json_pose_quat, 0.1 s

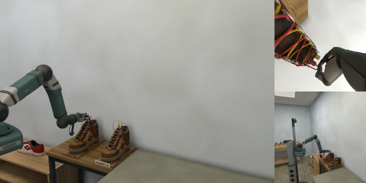R 719 80 209, 89 -46 -9, 46 89 5, 0, tips 17 39 107, 19 52 109, 7 45 63. Camera -510 -1370 876, 74 62 -25, 64 -77 0
{"arm": {"position": [0.719, 0.080, 0.209], "rotation": [0.660, 0.192, 0.712, -0.143], "gripper": 0.000, "thumb": [0.017, 0.039, 0.107], "index": [0.019, 0.052, 0.109], "middle": [0.007, 0.045, 0.063]}}

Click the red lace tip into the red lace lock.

{"arm": {"position": [0.719, 0.080, 0.211], "rotation": [0.660, 0.191, 0.712, -0.143], "thumb": [0.019, 0.051, 0.099], "index": [0.022, 0.040, 0.100]}}
